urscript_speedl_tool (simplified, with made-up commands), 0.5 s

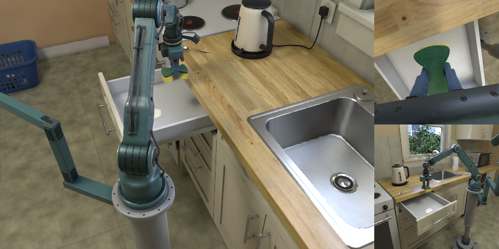R -66 762 1141, 1 100 0, 27 0 -96, 30. Camera 1731, -2 67 74, 100 3 0

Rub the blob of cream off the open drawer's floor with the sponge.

speedl(in_tool([-0.148, -0.055, 0.147, 0.00, 0.00, -0.18]), a=5)
rq_move(189)
